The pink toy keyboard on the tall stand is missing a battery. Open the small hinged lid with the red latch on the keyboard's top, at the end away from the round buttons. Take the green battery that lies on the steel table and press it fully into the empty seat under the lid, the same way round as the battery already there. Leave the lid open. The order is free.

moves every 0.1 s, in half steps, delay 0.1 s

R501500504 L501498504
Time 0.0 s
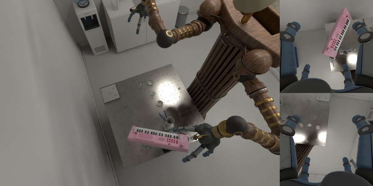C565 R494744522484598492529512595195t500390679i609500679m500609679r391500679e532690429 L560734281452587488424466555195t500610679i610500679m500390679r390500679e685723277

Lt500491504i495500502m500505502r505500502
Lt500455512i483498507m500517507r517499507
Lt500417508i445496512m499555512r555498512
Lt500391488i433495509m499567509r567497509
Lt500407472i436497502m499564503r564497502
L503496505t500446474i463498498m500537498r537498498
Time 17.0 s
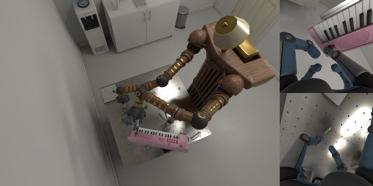C565 R441911415500600499598500518029t500475679i646500657m500524679r354500657e538798417 L478801317481568429597523497014t500500679i535500632m500466633r466500632e583745315

L500496482
L499480485
L498468491
L497458493
L496452491
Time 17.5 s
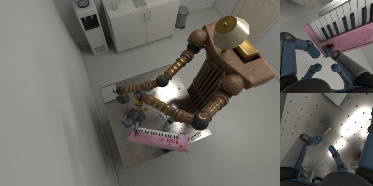C565 R441911415500600500598500518029t500475679i646500657m500524679r354500657e538798417 L478800312482568429597523497014t500500679i535500632m500466633r466500632e584744315

L495454485
L494462478
L496472479
L498482487
L502494513e484514507
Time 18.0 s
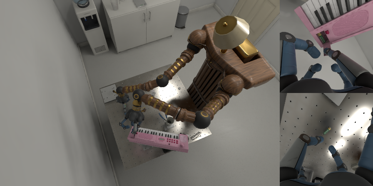C565 R441911415500600500598500518029t500475679i646500657m500524679r354500657e538798417 L475789307482568429597523497014t500500679i535500632m500466633r466500632e585740316

L503500535
L502502531
L501498515
hold
hold
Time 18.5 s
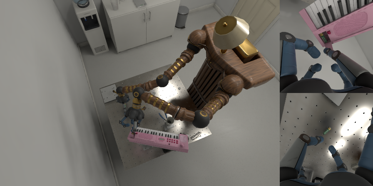C565 R441911415500600499598500518029t500475679i646500657m500524679r354500657e538798417 L475789311481567429597524497014t500500679i535500632m500466633r466500632e584741317

R502514502 L508486512
R502530502500502500500 L516472524
R503548505 L524458531502498502500
R504558503500502500500 L535448529505498507500
R504570503500504500500 L553440513511496516500
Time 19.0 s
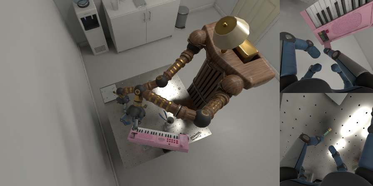C565 R441917415500600500599500517029t500475679i646500657m500524679r354500657e537802418 L478784314481568429597524497014t500500679i535500632m500466633r466500632e586738318

R504572501 L567442491517494526500e569498442
R506564501 L572446478520494531500e574524425
R504554501500502502500 L569454469520494531500e578526428
R502544500 L566458468520494531500e582518439
R502532502 L561460471520494531500e582520445
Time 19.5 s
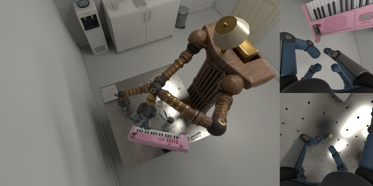C565 R442936415501600501599499515029t500475679i646500657m500524679r354500657e534816425 L494769312467572438589546506014t500500679i535500632m500466633r466500632e606736302

R501518504 L561460471520494531500e582526449
R501508504t500504499m500497500 L561460471518494530500e583532451
Rt500506499m500495500 L561462471518494530500
Rt500505500m500495500 L559464471519494528500
R502500502t500504500m500495500 L552468474517496526500
